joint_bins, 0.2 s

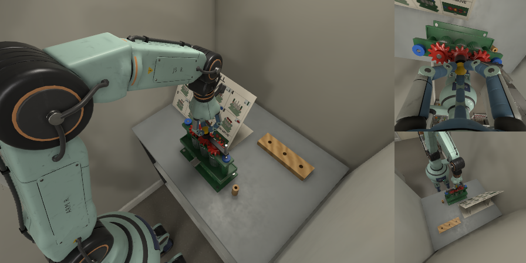R joints -11 14 103 -2 61 121, 439 77 1102, -4 -2 -100, -33 -94 3, 17, tips 0 -16 146, 15 8 146, -15 9 146. Torso joints 311. Base. Camera 193 -245 1659, 32 48 -82, 77 -63 -7

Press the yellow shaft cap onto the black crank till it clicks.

128 129 129 128 126 128 5 128 128 128 127 129 128 127 128 127 128 128 128 128
